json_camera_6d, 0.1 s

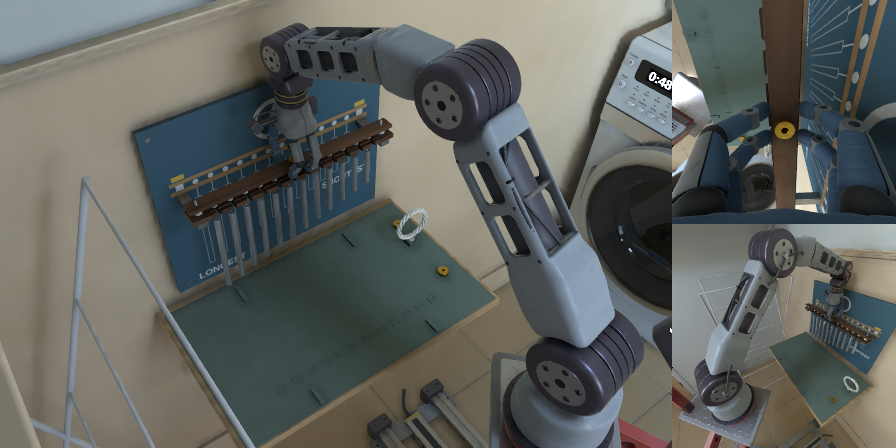R -82 -122 1286, -1 69 73, -57 -60 56, 28, tips 19 -21 146, 18 23 146, -18 22 146, -18 -22 146. Base. Camera 1165, -1 -70 -71
{"arm": {"position": [-0.082, -0.122, 1.286], "rotation": [-0.819, 0.413, -0.398, -0.574, -0.597, 0.561], "gripper": 0.028, "thumb": [0.019, -0.021, 0.146], "index": [0.018, 0.023, 0.146], "middle": [-0.018, 0.022, 0.146], "ring": [-0.018, -0.022, 0.146]}, "base": [0.000, 0.000, 0.000]}

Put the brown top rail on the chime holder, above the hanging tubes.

{"arm": {"position": [-0.082, -0.127, 1.281], "rotation": [-0.819, 0.413, -0.398, -0.573, -0.597, 0.561], "gripper": 0.032, "thumb": [0.019, -0.024, 0.146], "index": [0.018, 0.026, 0.146], "middle": [-0.018, 0.025, 0.146], "ring": [-0.018, -0.025, 0.146]}, "base": [0.000, 0.000, 0.000]}
